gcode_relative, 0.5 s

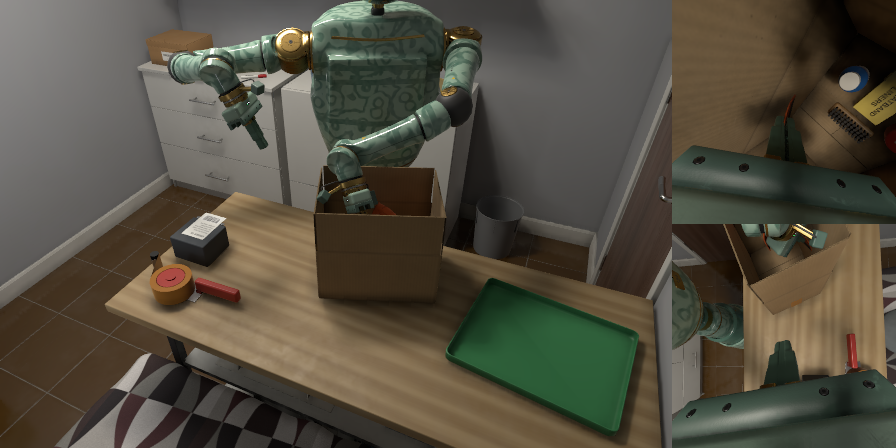R 355 -302 351, 10 42 -90, 97 -23 0, 0. L 524 -32 172, 53 28 -80, -79 -19 -58, 2. Base. Camera 1467 -73 919, -80 -3 -60, -2 100 -2

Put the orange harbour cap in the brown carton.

T2 G91 G1 X0.0 Y-1.8 Z-67.3 A1.8 B-0.1 C0.1 S0.0
